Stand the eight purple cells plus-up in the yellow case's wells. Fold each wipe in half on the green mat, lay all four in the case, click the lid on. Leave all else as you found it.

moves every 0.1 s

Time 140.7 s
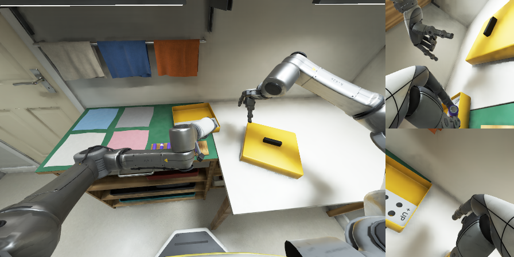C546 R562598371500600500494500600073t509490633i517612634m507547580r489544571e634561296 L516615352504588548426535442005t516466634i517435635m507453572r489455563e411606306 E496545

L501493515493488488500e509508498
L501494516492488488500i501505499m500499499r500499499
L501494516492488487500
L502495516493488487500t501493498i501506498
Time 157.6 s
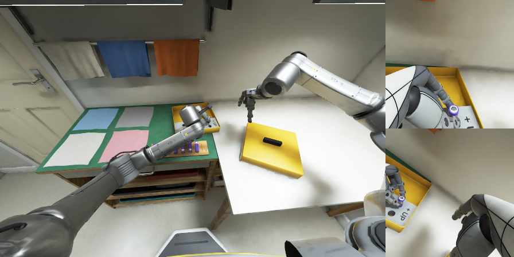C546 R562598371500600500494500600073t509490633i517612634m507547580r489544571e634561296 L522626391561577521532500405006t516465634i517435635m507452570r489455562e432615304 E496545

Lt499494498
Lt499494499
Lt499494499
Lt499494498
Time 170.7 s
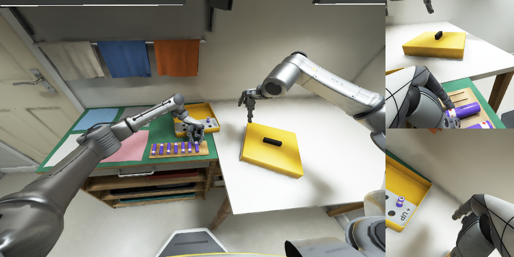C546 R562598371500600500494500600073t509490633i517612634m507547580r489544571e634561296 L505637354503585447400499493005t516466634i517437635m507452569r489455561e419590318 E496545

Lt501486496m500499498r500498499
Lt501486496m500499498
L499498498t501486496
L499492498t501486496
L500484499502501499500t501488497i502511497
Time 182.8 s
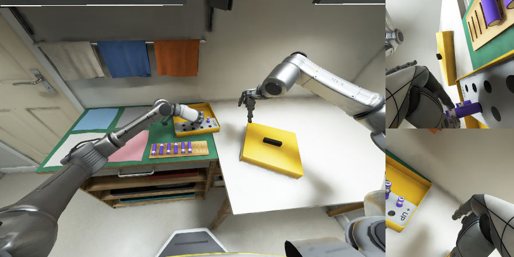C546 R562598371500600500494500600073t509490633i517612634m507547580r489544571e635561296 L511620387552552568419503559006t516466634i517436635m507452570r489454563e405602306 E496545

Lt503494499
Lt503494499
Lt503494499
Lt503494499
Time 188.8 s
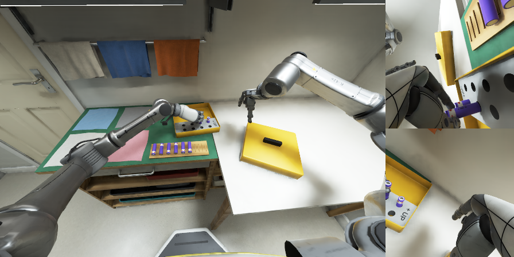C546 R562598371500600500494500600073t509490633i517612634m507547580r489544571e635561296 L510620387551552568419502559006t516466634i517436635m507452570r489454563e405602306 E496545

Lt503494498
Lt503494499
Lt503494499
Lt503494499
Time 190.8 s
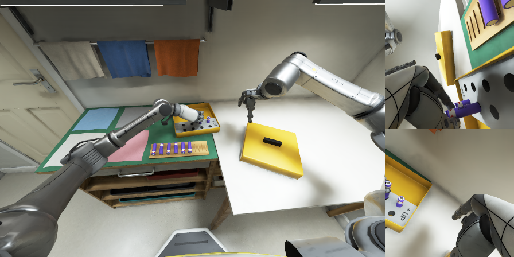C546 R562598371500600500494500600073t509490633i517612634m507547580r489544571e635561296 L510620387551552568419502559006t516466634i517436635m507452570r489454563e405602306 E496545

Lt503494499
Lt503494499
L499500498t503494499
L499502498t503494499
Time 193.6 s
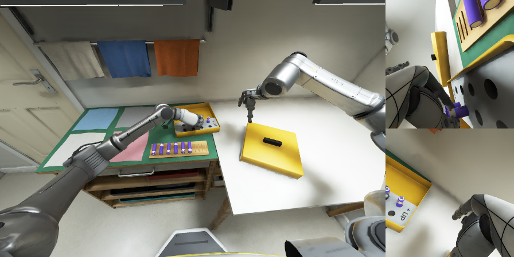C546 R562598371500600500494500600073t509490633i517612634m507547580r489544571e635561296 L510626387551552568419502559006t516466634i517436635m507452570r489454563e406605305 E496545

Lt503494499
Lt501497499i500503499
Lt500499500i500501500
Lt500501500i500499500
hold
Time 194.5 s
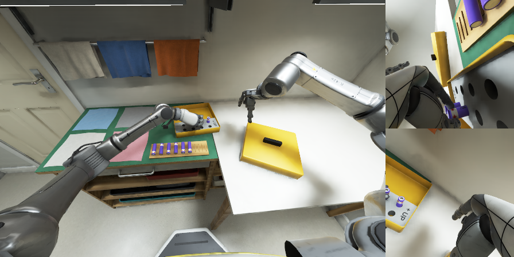C546 R562598371500600500494500600073t509490633i517612634m507547580r489544571e635561296 L510626387551552568419502559010t515469634i517434636m507452570r489454563e406605305 E496545

Li499496500m500502503r500501504
Lt500499500m500501505r500501505
Lm500499505r500501505
Lm499499504r500501504
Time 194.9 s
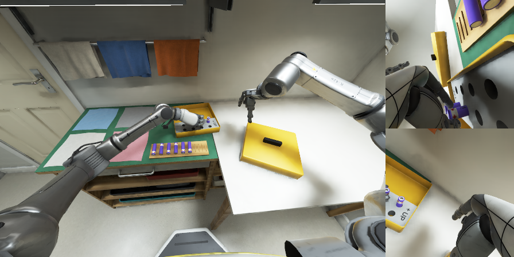C546 R562598371500600500494500600073t509490633i517612634m507547580r489544571e635561296 L510626387551552568419502559011t515469634i516430636m507453575r489455568e406605305 E496545

Lr500501503
Lm500500502r500501502
Lm500500502
Lm500500502
Lm500500502
hold
L499497498m500500501
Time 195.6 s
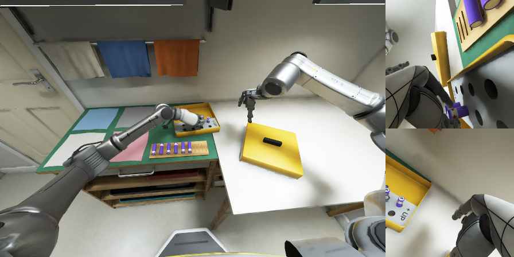C546 R562598371500600500494500600073t509490633i517612634m507547580r489544571e635561296 L510626387551552568419502559011t515469634i516430636m507453580r489457571e406605305 E496545

L498491497
L497485496
L496480494500499500500
L496480487499495501500
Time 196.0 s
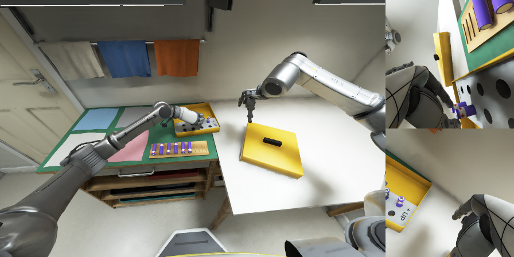C546 R562598371500600500494500600073t509490633i517612634m507547580r489544571e635561296 L509621386551552569419502558011t515469634i516430636m507453580r489457571e404603305 E496545

L495483477497489502500
L493486468496485502500
L494488464496483502500
L493492463496482502500
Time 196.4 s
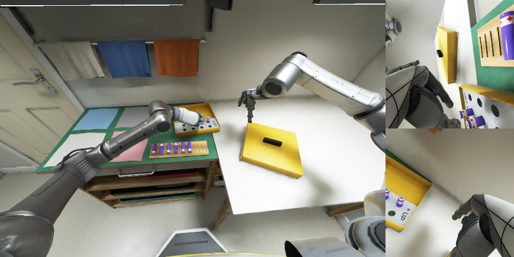C546 R562598371500600500494500600073t509490633i517612634m507547580r489544571e635561296 L507616375535557574409502542011t515469634i516430636m507453580r489457571e400608300 E496545

L492499461496482502500
L491507459496483502500
L489513457496483503500
L489516455496483503500
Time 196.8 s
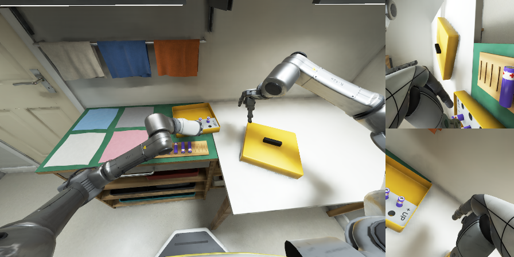C546 R562598371500600500494500600073t509490633i517612634m507547580r489544571e634561296 L502618359515563577402501518011t515469634i516430636m507453580r489457571e403621288 E496545

L489517455496484503500e517534466
L491520460496485503500
L493526471496487502500
L495528483497491502500
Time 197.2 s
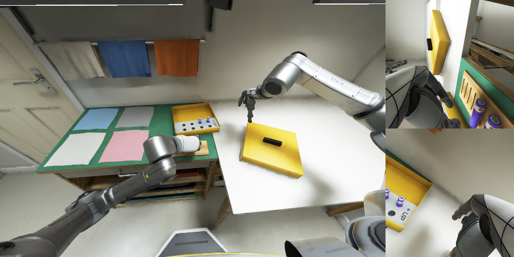C546 R562598371500600500494500600073t509490633i517612634m507547580r489544571e634561297 L497626344497567574400498497011t515469634i516430636m507453580r489457571e408634274 E496545

L498525492
L499518498499498501500
L499512500
L499508500
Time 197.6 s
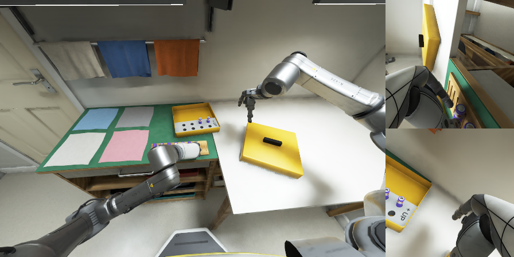C546 R562598371500600500494500600073t509490633i517612634m507547580r489544571e634561296 L497634342493568573400497493011t515469634i516430636m507453580r489457571e409637268 E496545

L499508500
L499506499
L499503499
hold
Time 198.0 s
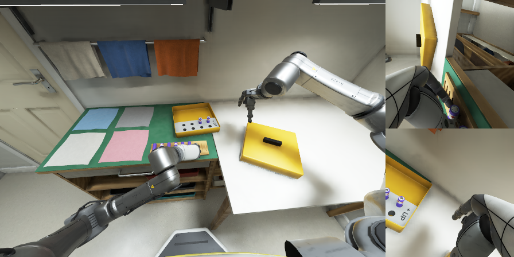C546 R562598371500600500494500600073t509490633i517612634m507547580r489544571e634561296 L497637342493568573400497493011t515468634i516430636m507453580r489457571e409638267 E496545

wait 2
Li500501500
hold
L499500500
hold
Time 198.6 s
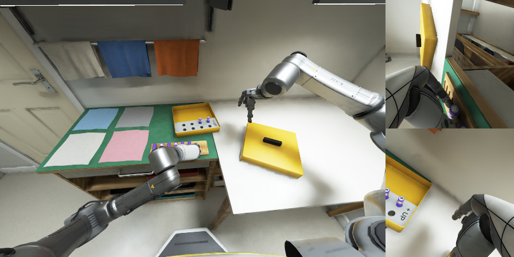C546 R562598371500600500494500600073t509490633i517612634m507547580r489544571e634561297 L497637342493568573400497493011t515468634i516430636m507453580r489457571e409638267 E496545

Li500501499
hold
hold
hold
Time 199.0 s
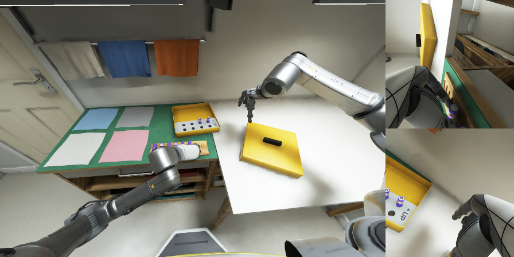C546 R562598371500600500494500600073t509490633i517612634m507547580r489544571e634561296 L497637342493568573400497493010t515468634i516431635m507453580r489457571e409637267 E496545

hold
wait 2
Li500500501
hold
hold
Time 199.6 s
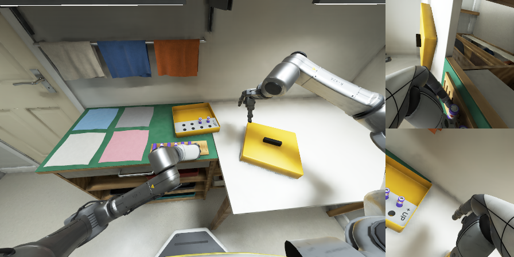C546 R562598371500600500494500600073t509490633i517612634m507547580r489544571e634561297 L497637342493568573400497493010t515468634i516431636m507453580r489457571e409638267 E496545

Li500499500
hold
hold
hold
Li500499500
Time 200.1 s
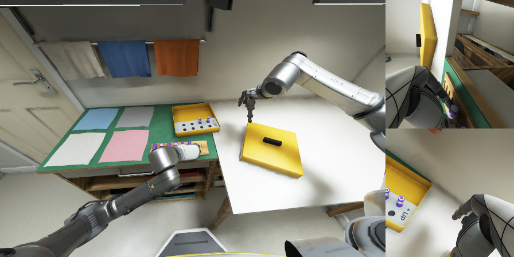C546 R562598371500600500494500600073t509490633i517612634m507547580r489544571e634561297 L497637342493568573400497493010t515468634i516431635m507453580r489457571e409637267 E496545

hold
hold
Li500498500
Lt500501500
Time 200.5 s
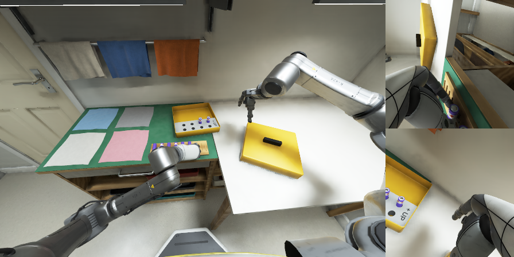C546 R562598371500600500494500600073t509490633i517612634m507547580r489544571e634561297 L497637342493568573400497493010t515468634i516431635m507453580r489457571e409637267 E496545

hold
hold
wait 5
Li500498501
hold
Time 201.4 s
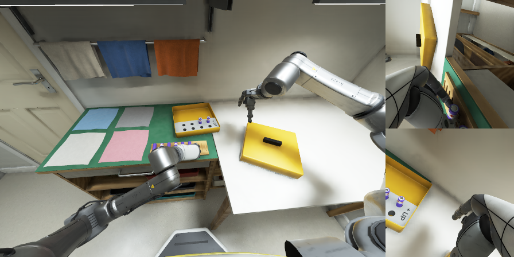C546 R562598371500600500494500600073t509490633i517612634m507547580r489544571e634561297 L497637342493568573400497493010t515468634i516430635m507453580r489457571e409637267 E496545

hold
Li499499501
hold
Lt500497500i500504500
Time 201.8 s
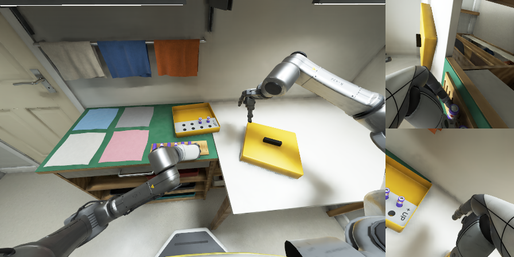C546 R562598371500600500494500600073t509490633i517612634m507547580r489544571e634561297 L497637342493568573400497493011t515468634i516430636m507453580r489457571e409637267 E496545

Lt501496500i501508499
Lt501496500i501509499
Lt501496500i501508499
Lt500497499i501506498
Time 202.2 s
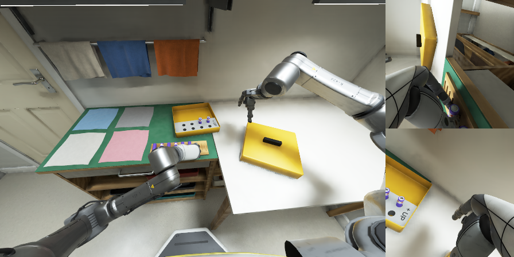C546 R562598371500600500494500600073t509490633i517612634m507547580r489544571e634561297 L497637342493568573400497493006t516466635i517435637m507453580r489457571e409638267 E496545

Lt501491497i502510496m500500497r500499498
L499500500t501486495i502515494r500500497
Lt501486496m500500496r500500497
Lt501486496m500500497r500500497
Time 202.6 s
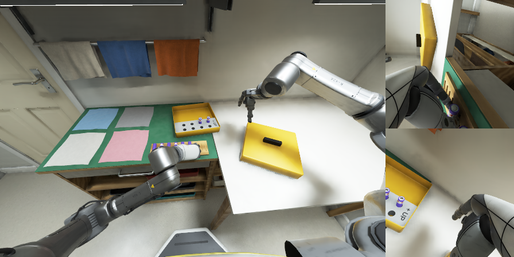C546 R562598371500600500494500600073t509490633i517612634m507547580r489544571e634561297 L497637342493568573400497493005t516465634i517436635m507452576r489456568e409637267 E496545

Lt501486496i502514495m500500497r500500497
Lt501486496m500500497r500500497
Lt501486496m500500497r500499497
Lt501486496m500500497r500499497
Lt501486496m500500497r500499497
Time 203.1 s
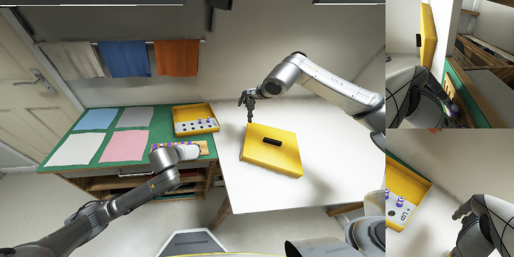C546 R562598371500600500494500600073t509490633i517612634m507547580r489544571e634561297 L497637342493568573400497493005t516465634i517436635m507452572r489455563e409637267 E496545

Lt501487496i502513496m500500497
Lt501487496m500500497r500499498
L499496499t501489496i502512496m500499497
L499490499t501487496i502514495r500498499
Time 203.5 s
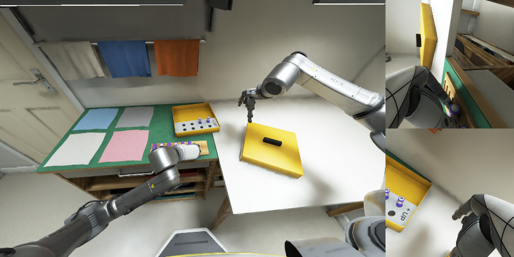C546 R562598371500600500494500600073t509490633i517612634m507547580r489544571e634561297 L497637342493568573400497493005t516465634i517435636m507452568r489454561e409637267 E496545

L499482500499498498500t501489497i502512496
L500477502497495495500t500493498i501508498
L500478504495492492500t501494499i501506499m500501501r500501501
L500481505494489489500i501506498m500501502
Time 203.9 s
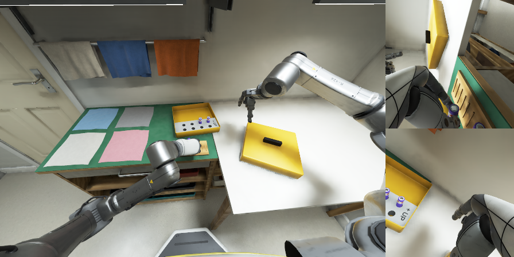C546 R562598371500600500494500600073t509490633i517612634m507547580r489544571e634561296 L497629343493572569401503487006t516465634i517435636m507451568r489453560e412637271 E496545

L499483506493488488500r500501502
L499484507493488487500
L499484507493488487500
L499485506493488488500
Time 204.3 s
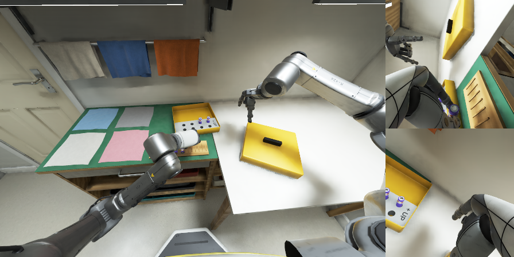C546 R562598371500600500494500600073t509490633i517612634m507547580r489544571e634561296 L497623346496580560407518469006t516466634i517435635m507452569r489454562e420639271 E496545

L498484506493487488500t501493498i501507498m500500501
L499484507493487488500e511498508
L499486508493488487500e502494512
L498489509493488488500e497493512
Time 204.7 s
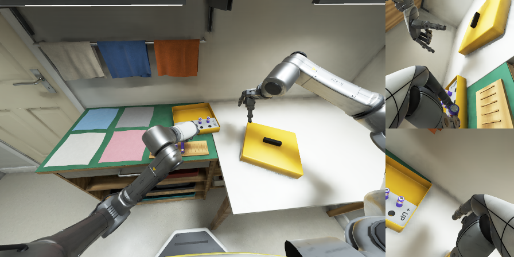C546 R562598371500600500494500600073t509490633i517612634m507547580r489544571e634561296 L497617349501586550418529450005t516465634i517435635m507452570r489454562e425639274 E496545

L498492510493488488500e498494511
L499493512493488487500e498494510
L499495513493488487500e497495509
L498495513493488487500e497494509
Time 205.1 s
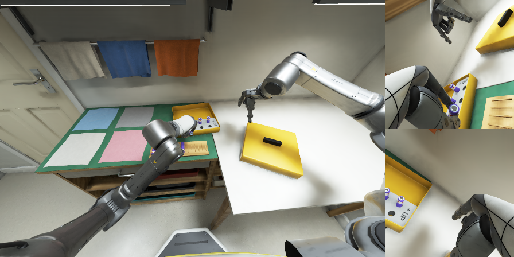C546 R562598371500600500494500600073t509490633i517612634m507547580r489544571e634561296 L497615354509591541434536434005t516465634i517435635m507452570r489454562e424636278 E496545

L498496513493488488500e498494509
L498496513493488488500e498495509
L498495513493488487500e503497507
L498495513493488487500e506498505
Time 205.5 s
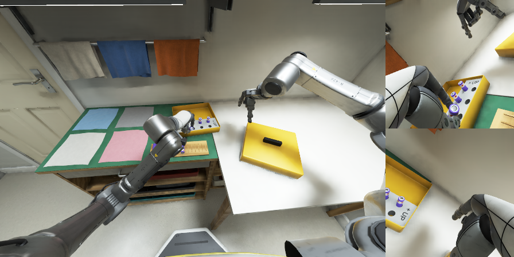C546 R562598371500600500494500600073t509490633i517612634m507547580r489544571e634561296 L497614359519592533454538420005t516465634i517435635m507452570r489454562e424634281 E496545

L499496513493488487500e504497506
L499496512493488488500e500495508
L498496512493488488500e498494509
L497496512493488488500e498493508
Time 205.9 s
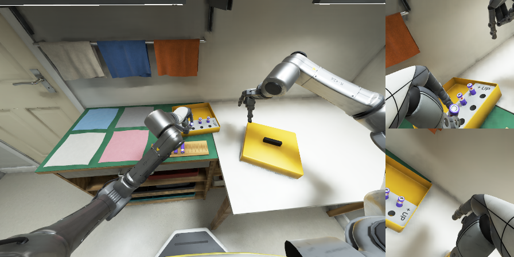C546 R562598371500600500494500600073t509490633i517612634m507547580r489544571e634561296 L497612365530591527476535410005t516465634i517435635m507452570r489454562e425632284 E496545

L498496513493488487500e498494508
L498496513493487487500i501506498e504496507
L498496512493488488500t502492498i501507498e507497506
L498496512493488488500t502493498i501506498e504496506
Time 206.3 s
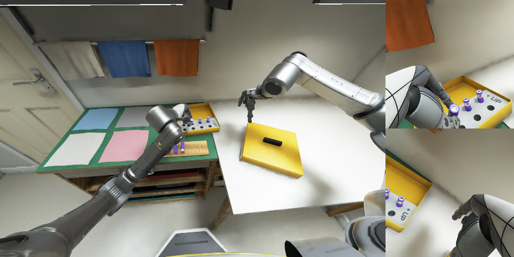C546 R562598371500600500494500600073t509490633i517612634m507547580r489544571e634561296 L497611370542587524498527404005t516465634i517435635m507452570r489454562e426630287 E496545

L498496512493488487500e500494508
L498497512493488487500e498493509
L498498513493488488500t502492498i501508498e499493509
L498500515493488488500t501494499i500507499e499492509
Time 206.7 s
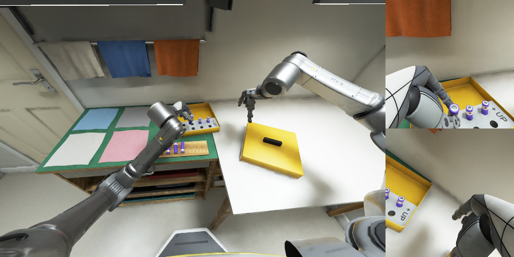C546 R562598371500600500494500600073t509490633i517612634m507547580r489544571e634561296 L497610376554581523519515403005t516465634i517435635m507452570r489454562e426628290 E496545

L499505519493488488500t502493498i501508498m500500499e502494507
L499511523493488488500e500494508
L499514520495491491500t502492497i502509497r500500499e499496506
L498513512497495494500t502490497i501510497m500500499e499499501
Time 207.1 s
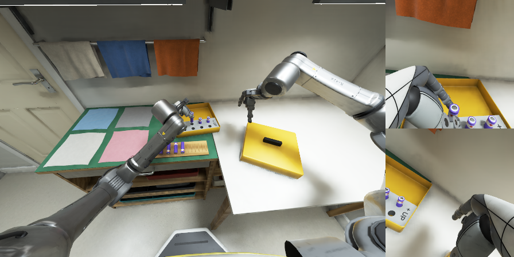C546 R562598371500600500494500600073t509490633i517612634m507547580r489544571e634561296 L497614385562574524535501406005t516465634i517435636m507452569r489454562e425626293 E496545

L499511504t502488497i501511497
L499510500t502490497i501510497m500499499r499499499
L500507499501499500500t502494499i501506498
Lm500500501r500500501
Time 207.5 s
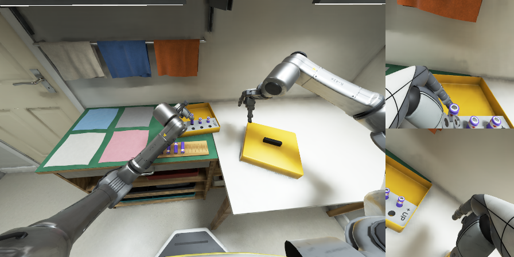C546 R562598371500600500494500600073t509490633i517612634m507547580r489544571e634561296 L498618386564573525537499407005t516465634i517435636m507451568r489453561e426627291 E496545

hold
hold
hold
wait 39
L499501499
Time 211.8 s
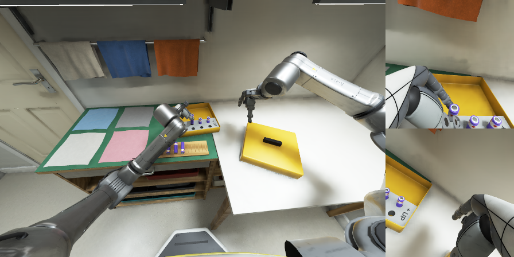C546 R562598371500600500494500600073t509490633i517612634m507547580r489544571e634561296 L498619386564573525538499407005t516465634i517435636m507452569r489454562e426627291 E496545

L498502499
L498503499
L499502499501500500500
hold
